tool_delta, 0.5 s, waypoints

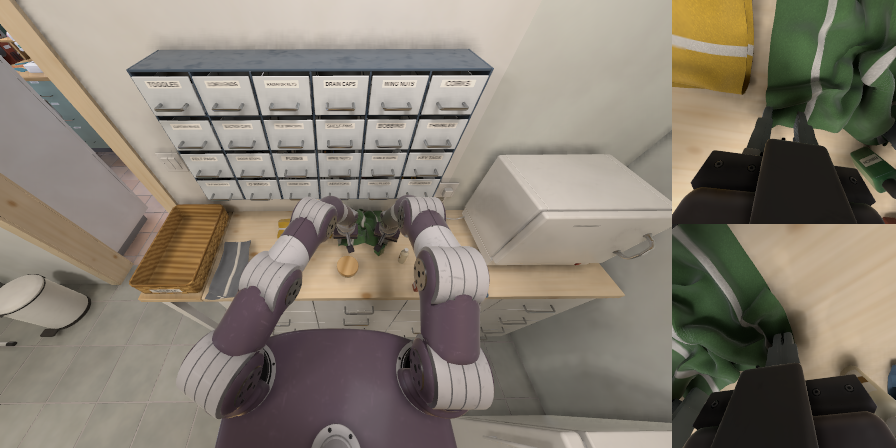R 212 814 554, 10 96 25, 94 0 -35, 2. L 37 806 549, 0 97 23, 100 0 0, 32. Base. Head 0 52. Camera 830, 0 78 62, 100 0 0

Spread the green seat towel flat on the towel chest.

R499500502500500500501 L500500512500499500500 B500500500
